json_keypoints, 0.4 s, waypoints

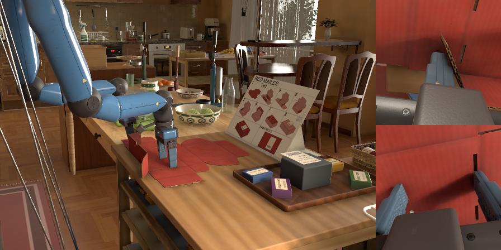R 506 -71 796, 9 -1 -100, -7 -100 0, 94. L 453 151 813, 20 -9 -98, -8 -99 8, 0. Base. Camera -94 -1328 1310, 46 85 -27, 88 -47 1
{"right": {"points": [495.2, -70.1, 915.4, 510.0, -14.3, 795.8, 501.5, -127.7, 795.9]}, "left": {"points": [429.4, 162.2, 930.4, 452.6, 141.2, 814.1, 454.1, 161.1, 812.5]}, "base": [0.0, 0.0, 0.000]}

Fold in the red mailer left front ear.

{"right": {"points": [493.2, -72.1, 902.6, 507.4, -15.5, 783.3, 499.9, -129.2, 782.9]}, "left": {"points": [442.4, 114.6, 929.1, 455.5, 80.7, 814.2, 456.9, 100.3, 810.4]}, "base": [0.1, 0.1, 0.000]}
